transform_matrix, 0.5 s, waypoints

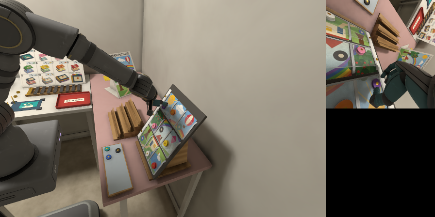R 604 63 239, 88 1 -47, -27 82 -51, 17, tips 14 18 90, 14 60 91, 5 36 61. Base. Camera 333 -450 611, 39 73 -56, 91 -40 11
matrix: -0.379 -0.273 0.884 0.604 -0.575 0.818 0.006 0.063 -0.725 -0.506 -0.467 0.239; gripper: 0.017; thumb: 0.014 0.018 0.090; index: 0.014 0.060 0.091; middle: 0.005 0.036 0.061
base: 0.000 0.000 0.000

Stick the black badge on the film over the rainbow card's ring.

matrix: -0.731 -0.513 0.450 0.457 -0.570 0.822 0.011 0.067 -0.375 -0.248 -0.893 0.154; gripper: 0.019; thumb: 0.014 0.017 0.091; index: 0.013 0.062 0.091; middle: 0.006 0.036 0.062
